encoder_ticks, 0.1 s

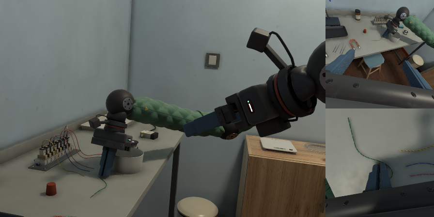R joints 50 13 -50 80 -126 88 -27, 879 74 15, 10 33 -94, 96 -27 0, 5. L joints -5 48 22 137 -102 68 -6, 591 381 262, 67 -57 -48, -62 -78 8, 110. Torso joints 767. Camera 618 873 366, 12 -98 -18, -99 -14 7
2622,2192,1479,2957,613,3045,1740,5,1987,2590,2298,3602,887,2817,1977,110,767

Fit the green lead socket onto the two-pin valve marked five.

2621,2191,1479,2956,615,3045,1739,0,1987,2590,2298,3602,887,2817,1977,110,767
